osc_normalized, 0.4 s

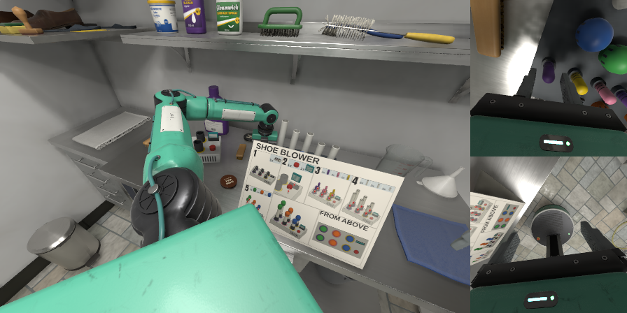R 499 -38 288, 0 0 -100, 0 -100 0, 110. L 480 596 73, 0 0 -100, 82 -57 0, 44. Base. Head 65 40. Camera 91 80 591, 32 69 -65, 91 -42 0

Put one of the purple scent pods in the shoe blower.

[0.000, 0.000, 0.000, 0.000, 0.000, 0.000, -1.00, 0.000, 0.001, -0.007, 0.000, 0.000, 0.000, 0.93, 0.000, 0.000, 0.000, 0.000, 0.000]
